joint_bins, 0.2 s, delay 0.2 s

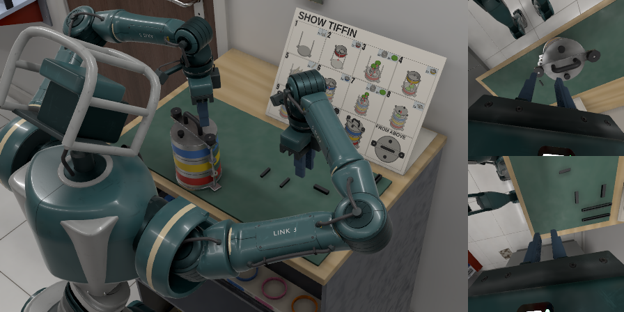R joints 119 56 -95 112 -68 102 -33, 390 -240 198, 0 0 -100, 100 -1 0, 20. L joints 115 19 -83 99 -64 100 -138, 370 22 231, 0 0 -100, 67 75 0, 37. Torso joints 362. Base. Camera -457 -809 1177, 55 49 -68, 63 -77 -6

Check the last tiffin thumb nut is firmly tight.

128 128 128 128 128 128 128 47 129 133 126 130 129 128 144 85 128 128 128 128
